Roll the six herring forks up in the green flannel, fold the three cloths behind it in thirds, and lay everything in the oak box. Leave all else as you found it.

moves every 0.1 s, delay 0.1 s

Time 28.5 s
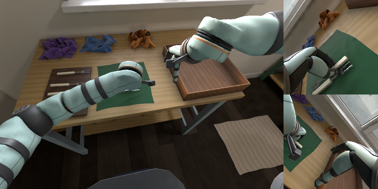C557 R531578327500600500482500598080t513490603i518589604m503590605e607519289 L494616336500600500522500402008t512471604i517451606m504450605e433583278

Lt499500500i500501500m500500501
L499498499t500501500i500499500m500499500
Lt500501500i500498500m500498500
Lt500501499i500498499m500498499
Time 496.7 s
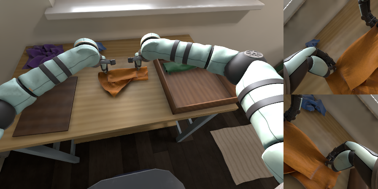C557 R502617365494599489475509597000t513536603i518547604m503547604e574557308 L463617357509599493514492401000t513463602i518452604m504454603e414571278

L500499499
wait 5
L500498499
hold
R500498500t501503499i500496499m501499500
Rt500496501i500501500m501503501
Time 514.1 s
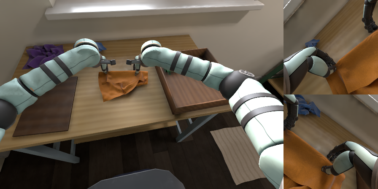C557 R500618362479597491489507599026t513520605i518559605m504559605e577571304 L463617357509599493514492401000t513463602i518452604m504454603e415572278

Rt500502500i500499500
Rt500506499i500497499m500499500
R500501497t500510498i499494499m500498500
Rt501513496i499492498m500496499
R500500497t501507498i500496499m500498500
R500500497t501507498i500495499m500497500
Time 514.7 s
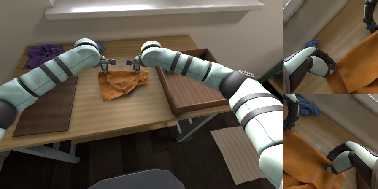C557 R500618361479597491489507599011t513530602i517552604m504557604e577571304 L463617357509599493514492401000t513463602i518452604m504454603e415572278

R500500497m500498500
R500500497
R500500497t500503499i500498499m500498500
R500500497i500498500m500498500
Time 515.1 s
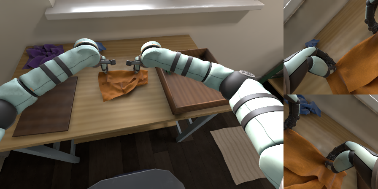C557 R500618360479597491489507599004t514535601i517549603m504554604e577571304 L463617357509599493514492401000t513463602i518452604m504454603e415572278

R500500497m500498500
hold
R500500498t500502500i500498499m500499500
Rm500499500
hold
Rt500502500i500498500m500499501
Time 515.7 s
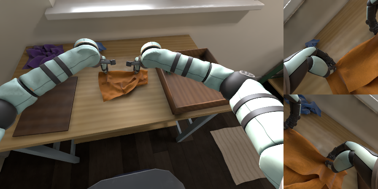C557 R500619360479597491489507599001t514536601i518548603m504551603e577571304 L463617357509599493514492401000t513463602i518452604m504454603e415572278

Rm500499501
hold
R500499499t500503499i500496499m500498500 L500498499
R500497499t500504499 L500496499
R500492499 L500494498500500499500
R500488498t500502499 L500491497
R500485498t499499501i500499500m500501501 L500489496501500499500
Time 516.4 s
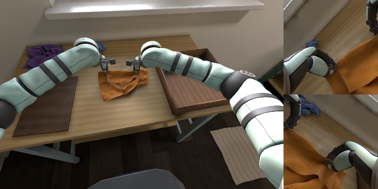C557 R500617360479597491489507599000t514536602i518548604m504549603e577571304 L463616357510599493514492401000t513463602i518452604m504454603e415571278

R501481498501499500500t499498501 L500485495502499498500
R501476497502498499500 L501479494502499498500
R500471495502497498500 L501473492503498498500
R501467495503496498500m500499500 L502468489504498498500
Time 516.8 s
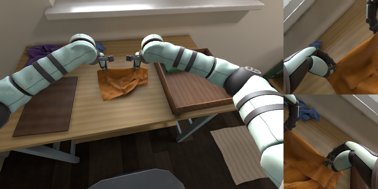C557 R500610359480598492488506599001t513535603i518547604m504550604e579567305 L463610356512599495515494401000t513463602i518452604m504454603e412570277

R501465494504496498500 L501464488505498498500
R500464493504497498500 L502464488505499499500
R501464492503499499500t500501500 L502465488504500500500
R501464491503499500500 L502464488503500501500
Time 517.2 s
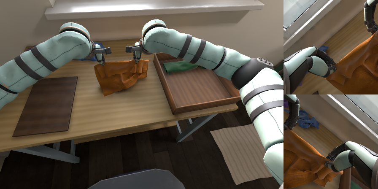C557 R500595357483598496483501599001t513534603i518547604m504549604e581560306 L464595351515599503518501402000t513463602i518452604m504454603e407565276

R502462490503500500500 L503463488502500501500
R502461489503500499500i500499500 L503462487502500500500
R502460488503500499500 L503460486503500500500
R502459486503500500500 L502459486503500501500
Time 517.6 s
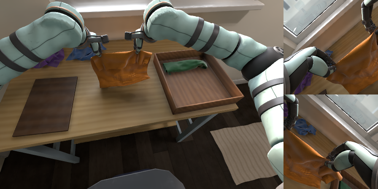C557 R501579354483599501482496598001t513535603i518547604m504549604e583551307 L465580347514599508518505402000t513463602i518452604m504454603e404558277

R502461487 L502461487502500501500
R502469489502500500500 L502468489501500500500
R501479492 L502478492501500500500
R500489496 L500489496
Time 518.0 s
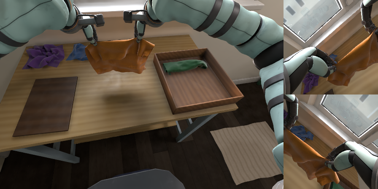C557 R502564349483598505482492598001t513535603i518547604m504549604e584542307 L466564342514598511518509402000t513463602i518452604m504454603e403548277

hold
hold
hold
hold
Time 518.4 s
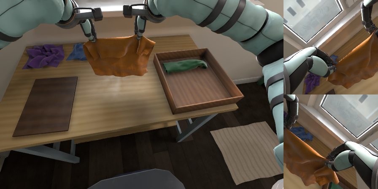C557 R502561348484598505482492598001t513535603i518547604m504549604e584540307 L466561341513598512518509402000t513463602i518452604m504454603e403546277

hold
hold
hold
hold
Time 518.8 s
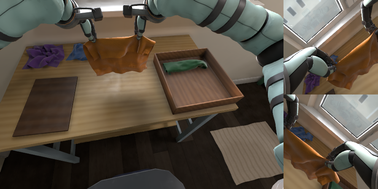C557 R502561348484598505482492598001t513535603i518547604m504549604e584540307 L466561341513598512518509402000t513463602i518452604m504454603e403546277

hold
hold
hold
hold
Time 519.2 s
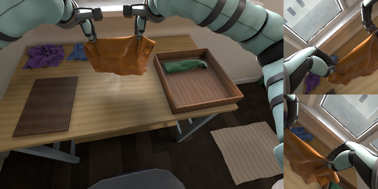C557 R502561348484598505482492598001t513535603i518547604m504549604e584540307 L466562341513598512518509402000t513463602i518452604m504454603e403546277

hold
hold
hold
hold
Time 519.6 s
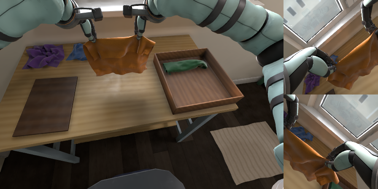C557 R502561348484598505482492598001t513535603i518547604m504549604e584540307 L466562341513598512518509402000t513463602i518452604m504454603e403546277

hold
hold
hold
hold
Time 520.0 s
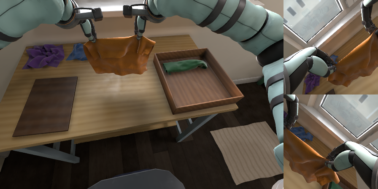C557 R502561348484598505482492598001t513535603i518547604m504549604e584540307 L466562341513598512518509402000t513463602i518452604m504454603e403546277

hold
hold
hold
hold
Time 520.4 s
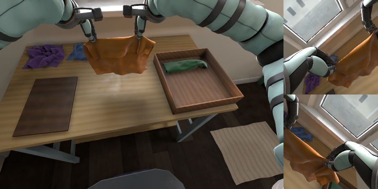C557 R502561348484598505482492598001t513535603i518547604m504549604e584540307 L466562341513598512518509402000t513463602i518452604m504454603e403546277

hold
hold
hold
hold
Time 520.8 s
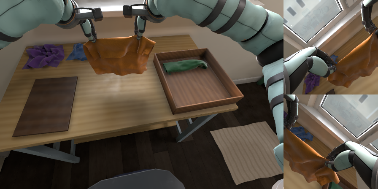C557 R502561348484598505482492598001t513535603i518547604m504549604e584540307 L466562341513598512518509402000t513463602i518452604m504454603e403546277

hold
hold
hold
hold
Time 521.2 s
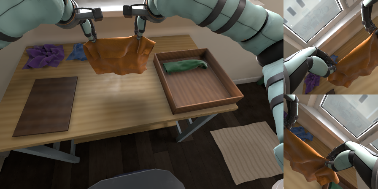C557 R502561348484598505482492598001t513535603i518547604m504549604e584540307 L466562341513598512518509402000t513463602i518452604m504454603e403546277

hold
R501497494 L501497495
R502495489 L502495490499500500500
R503493484499500500500 L503493484
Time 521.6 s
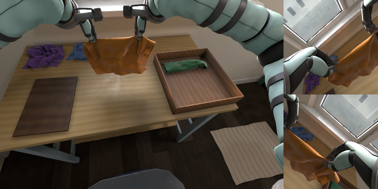C557 R502561347484598505482492598001t513535603i518547604m504549604e584540307 L466561340513598512518509402000t513463602i518452604m504454603e403546277

R503492480498500500500 L504492479499500499500
R503492479 L504492478498500499500
R503492479499500500500 L504492479
R503493483498500500500 L503493484
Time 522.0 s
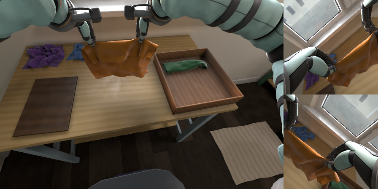C557 R503558339483599504482493598001t513535603i518547604m504549604e587537306 L468559331514599510518507402000t513463602i518452604m504454603e401542276

R502494488 L502495488499500500500
R501496494 L501497493
R500498497
hold
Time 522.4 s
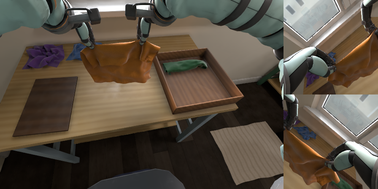C557 R504557335483599502483495598001t513535603i518547604m504549604e588534305 L468557327514599509518506402000t513463602i518452604m504454603e400539275

hold
hold
hold
hold
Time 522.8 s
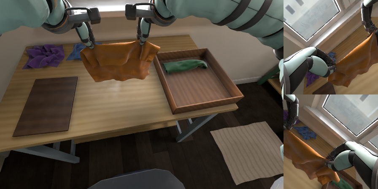C557 R504557334483599502482495598001t513535603i518547604m504549604e588534305 L468557327514599509518506402000t513463602i518452604m504454603e400539275

hold
hold
hold
B500494500
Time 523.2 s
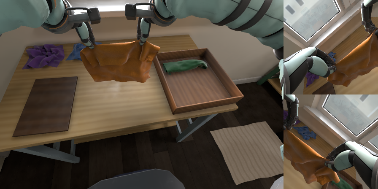C557 R504557335483599502482495598001t513535603i518547604m504549604e588534305 L468557327514599509518506402000t513463602i518452604m504454603e400539275

B500484500
R504498499500500500500 B500473500
R507499500 B500463500
B500453500
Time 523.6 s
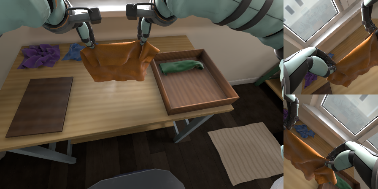C557 R505557335484599502482495598001t513535603i518547604m504549604e588534305 L469557328515599509518506402000t513463602i518452604m504454603e400539275

B500446501
B500441501
B500437500
B500435500
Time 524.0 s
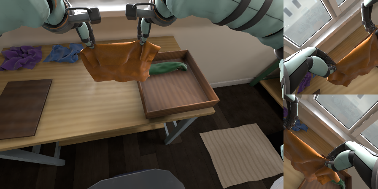C557 R504557335484599502482495598001t513535603i518547604m504549604e585534304 L468557328514599509518506402000t513463602i518452604m504454603e397539275

B500435500
B500437500
B500441500
B500447501
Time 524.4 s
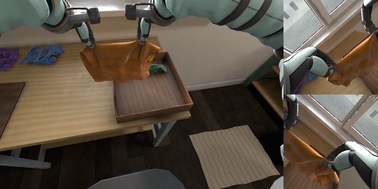C557 R504557334483599502482495598001t513535603i518547604m504549604e584534304 L468557327514599509518506402000t513463602i518452604m504454603e396539274

B500455501
B500464500
B500474500
B500485500
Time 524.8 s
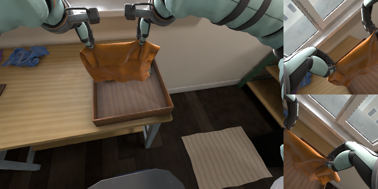C557 R504557334483599502482495598001t513535603i518547604m504549604e585534305 L468557327514599509518506402000t513463602i518452604m504454603e397539274

hold
hold
hold
hold
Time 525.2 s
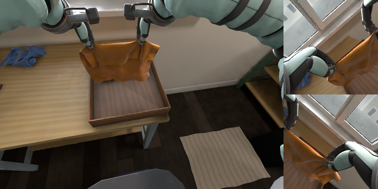C557 R504557334484599502482495598001t513535603i518547604m504549604e588534305 L468557327514599509518506402000t513463602i518452604m504454603e400539275

hold
hold
hold
hold
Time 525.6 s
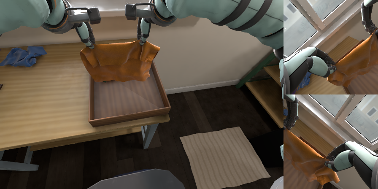C557 R504557335484599502482495598001t513535603i518547604m504549604e588534305 L468557327514599509518506402000t513463602i518452604m504454603e399539275

hold
hold
hold
hold
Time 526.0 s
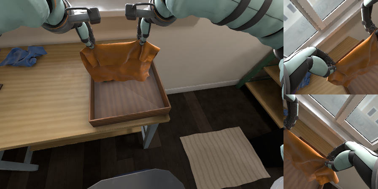C557 R504557335484599502482495598001t513535603i518547604m504549604e588534305 L468557327514599509518506402000t513463602i518452604m504454603e400539275

hold
hold
hold
hold
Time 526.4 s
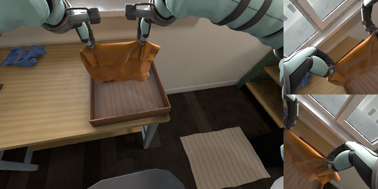C557 R504557335484599502482495598001t513535603i518547604m504549604e588534305 L468557327514599509518506402000t513463602i518452604m504454603e400539275

hold
hold
hold
hold
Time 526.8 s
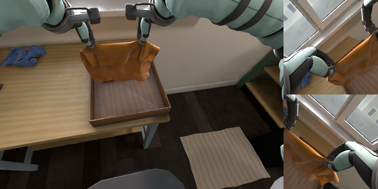C557 R504557335484599502482495598001t513535603i518547604m504549604e588534305 L468557327514599509518506402000t513463602i518452604m504454603e400539275

hold
hold
R501504492499500500500 L501504492499500500500
R503510485498500500500 L503510485498500500500
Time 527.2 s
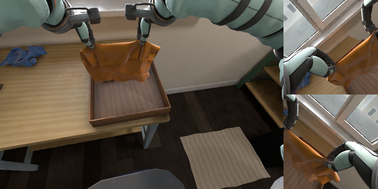C557 R504557334484599502482495598001t513535603i518547604m504549604e588534305 L468557327514599508518506402000t513463602i518452604m504454603e400539275

R504515480497500499500 L503515481497500499500
R504518479497500499500 L503519479496500499500
R502519485 L503520485
R501519492499500500500 L502519492498500500500
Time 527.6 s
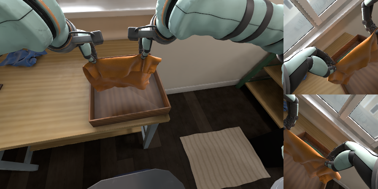C557 R506565326484599498482499598001t513535603i518547604m504549604e590535304 L470565319515599504518501402000t513463602i518452604m504454603e398541274

R501518497499500500500 L501518497
R500517500 L500517500
R499514501499500500500 L499515501
R499512503 L499512503e501517500
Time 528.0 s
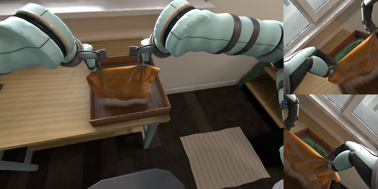C557 R506573325484599497482500598001t513535603i518547604m504549604e591540304 L470574319515599503518500402000t513463602i518452604m504454603e397546273

R499511506499500499500 L499510506499500500500
R499510509498500499500 L498510510497500499500
R498509512497500500500 L498509512497500499500
R498509512497500500500 L498509512498500499500
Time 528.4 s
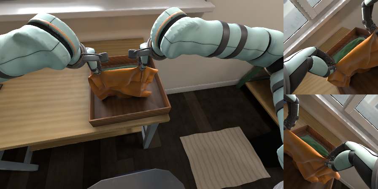C557 R505579329485599494482503598001t513535603i518547604m504549604e591544305 L469579322516599500518497402000t513463602i518452604m504454603e398551273

R498509512498500500500 L498509511498500500500
R498509511498500499500 L498509511498500500500
R498510511 L498510511498500499500
R498511511499500500500 L497511511498500499500
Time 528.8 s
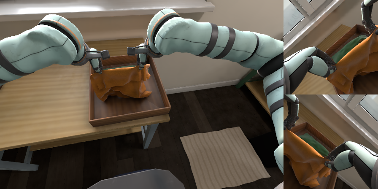C557 R504583335486599490482507598001t513535603i518547604m504549604e589547305 L468584328516599496517493402000t513463602i518452604m504454603e399555274

R497511512498500500500 L498511512
R497511512 L498511512499500500500
R498510512499500500500 L498510512
R498510512 L498510511499500500500
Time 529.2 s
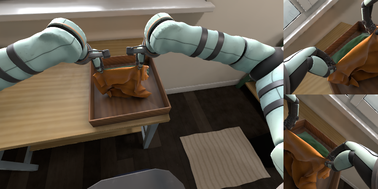C557 R503589340486598488482510598001t513535603i518547604m504549604e587551306 L467589333517598493517490402000t513463602i518452604m504454603e401559274

R498510512 L498510511
R498510511 L498510512
R498510511 L498510512
R498510512 L497510512
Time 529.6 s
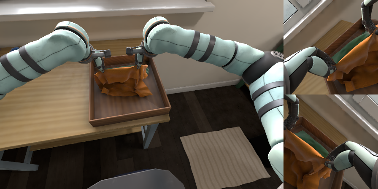C557 R502594346486598487482510598001t513535603i518547604m504549604e584555306 L466595339517598492517489402000t513463602i518452604m504454603e403562275

R498510512 L497509512
R498509511 L498509511
R498506509 L498507509
R498504506 L499505506
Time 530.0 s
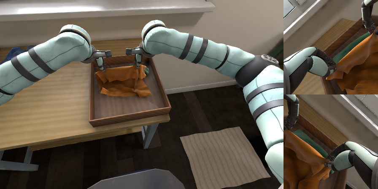C557 R501599351486598487482510598001t513535603i518547604m504549604e582558306 L465600345517598492517489402000t513463602i518452604m504454603e406565276

R500501503 L500501503
L500499500
R500498499
hold
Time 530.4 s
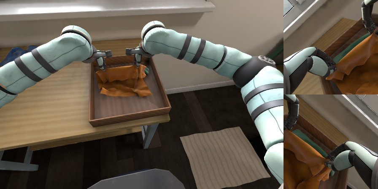C557 R501600353486598487482510598001t513535603i518547604m504549604e581559306 L465601346517598492517489402000t513463602i518452604m504454603e407566276

hold
hold
R500500498502500500500 L500499498503500500500
R500501498505500501500 L500501498505500501500
R500503498508500502500 L500502498508500502500
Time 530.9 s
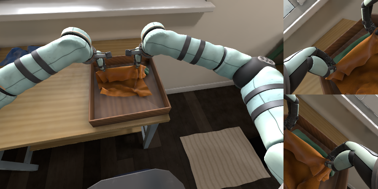C557 R501601353486598490482508598001t513535603i518547604m504549604e581560306 L465601346517598495517492402000t513463602i518452604m504454603e406566275

R501504498509500502500 L501503498510500502500
R501504497510500502500 L501504497510500502500
R501503495511500502500 L501503495511500502500
R501503491512500502500 L501503492512500502500
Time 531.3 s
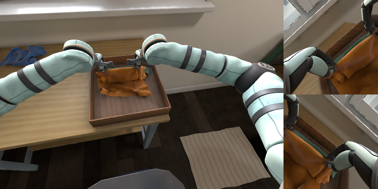C557 R501603353483598504482493598001t513535603i518547604m504549604e584563304 L465603346514599509517507402000t513463602i518452604m504454603e404570273

R502502488512500502500 L501502488512500502500
R503502486510500501500 L502502486510500501500
R503502484508500501500 L503502485508500501500
R502503485506500501500 L503503485506500501500
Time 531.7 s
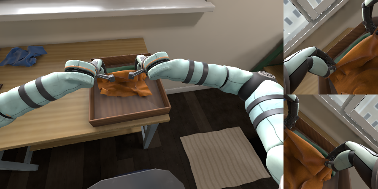C557 R502604348481596520483477596001t513535603i518547604m504549604e588569302 L466605342511596525517523404000t513463602i518452604m504454603e402575269

R502503486504500501500 L503503486504500501500
R502503485503500501500 L502503486503500501500
R502503485503500500500 L502504486503500501500
R502504486502500500500 L502503487
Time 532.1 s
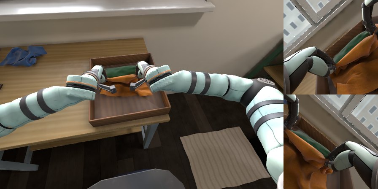C557 R503606342479594526483471594001t513535603i518547604m504549604e590573299 L467606336510594532517530406000t513463602i518452604m504454603e400579265

R502504486 L503503487
R502504487 L502504487
R503505487499500500500 L502505487499500500500
R502505487498500500500 L502505488498500500500
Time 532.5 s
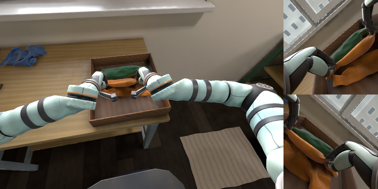C557 R504609337479594527483470594001t513535603i518547604m504549604e592576297 L468609331510594532517531406000t513463602i518452604m504454603e400583262

R502505488498500499500 L502505489498500499500e500502498
R502506488497500499500 L502506489497500499500e500501498
R502506489496500499500 L502506490496500499500e501502498
R501504491496500499500 L502505492496500499500e501502499
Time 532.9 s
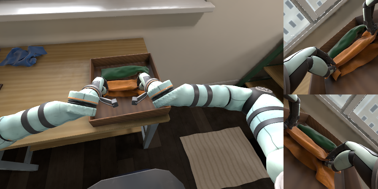C557 R505612332480595523483473595001t513535603i518547604m504549604e593578295 L469612326511595529517527405000t513463602i518452604m504454603e399584261

R501503493497500499500 L501504494496500500500
R501501496498500500500
R500500499
L500498499
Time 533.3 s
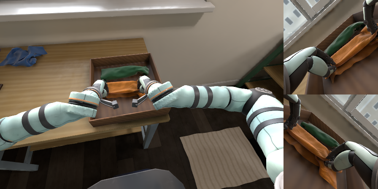C557 R505614330481596519483477596001t513535603i518547604m504549604e593579295 L469614324511596524517522404000t513463602i518452604m504454603e400585260

R500498499
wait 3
R500499498 L500499498
R501499496 L501499496
R501498494499500500500 L501499495499500499500
